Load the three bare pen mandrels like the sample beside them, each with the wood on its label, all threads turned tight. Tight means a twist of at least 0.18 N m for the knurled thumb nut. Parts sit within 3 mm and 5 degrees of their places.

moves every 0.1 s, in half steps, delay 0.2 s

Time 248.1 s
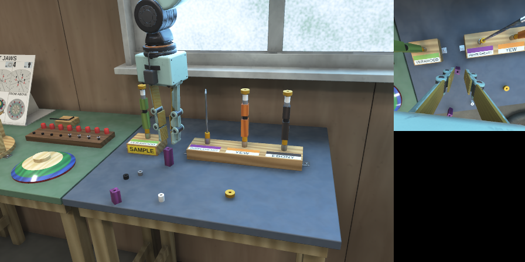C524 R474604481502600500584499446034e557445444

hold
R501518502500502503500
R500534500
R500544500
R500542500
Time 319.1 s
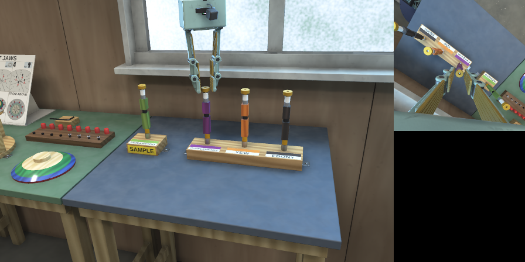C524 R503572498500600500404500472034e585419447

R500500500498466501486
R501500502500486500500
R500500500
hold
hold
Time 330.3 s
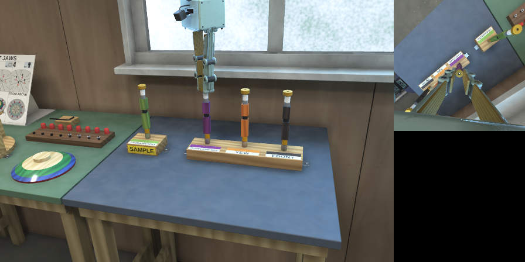C524 R503572498500600500462500593024e585419447

R501500502500578500500
R500500500500578500500
R498500501500574500500
R498500501500554500500
R500500500500482500500
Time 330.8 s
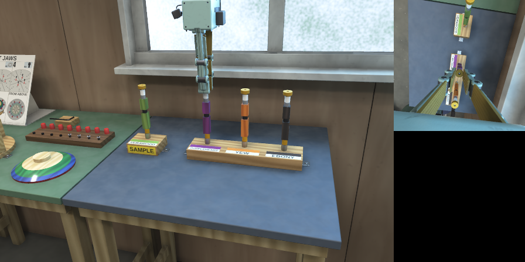C524 R503572498500600500536500593024e585419447

hold
hold
hold
hold
R500500500500526500500
R500500500502552499500
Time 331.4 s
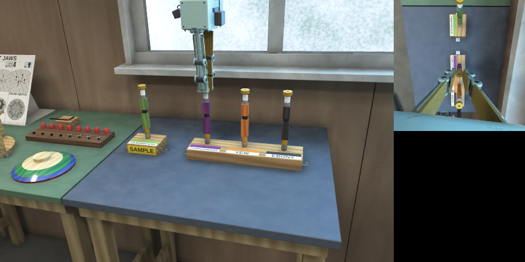C524 R503572498500600500541500591024e585419447

R500500500502560499500
R500500500500562500500
R500500500498562501500
R500500500500562500500
R500500500500560500500
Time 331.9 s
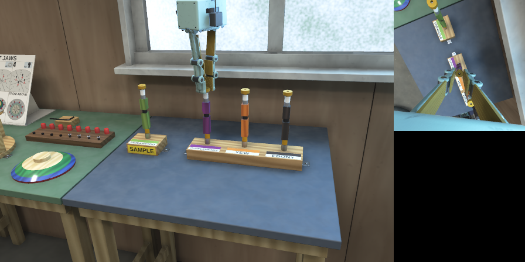C524 R503572498500600500575499566025e585419447

R500500500500560500500
R501500502500562500500
R500500500500562500500
R500500500500562500500
R500500500500562500500
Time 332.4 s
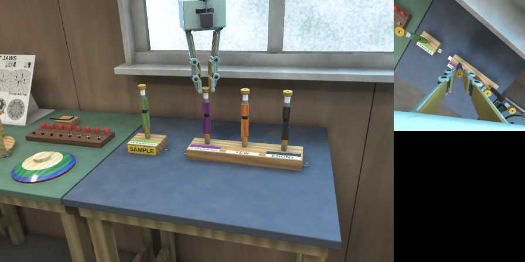C524 R503572498500600500599500514025e585419447

R501500502500562500500
R500500500500556500500
R502500499500542500500
R502500499500524500515
R500498500
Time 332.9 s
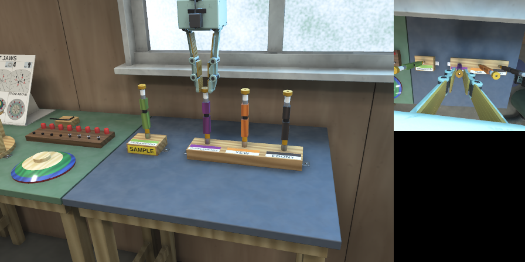C524 R503572498500600500591500459024e585419447

hold
hold
hold
R500500500
hold
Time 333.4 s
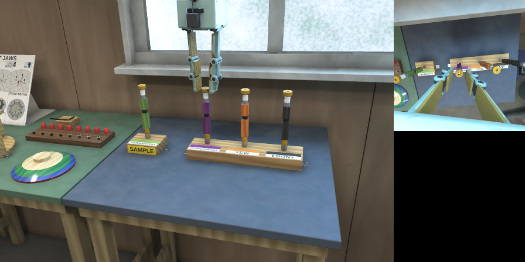C524 R503572498500600500586500449040e585419447

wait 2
R500478500
R499456496500500500520
R495440475
R486442452
R477454425
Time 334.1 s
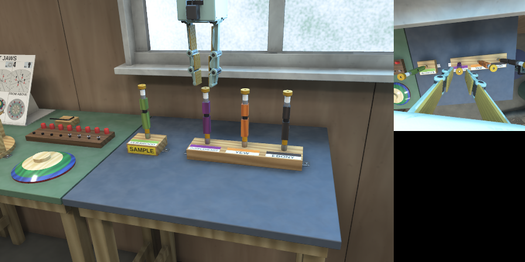C524 R503565497500600500586500449040e587417446

R473470411
R474484418
R481486436
R487490456
R491494471
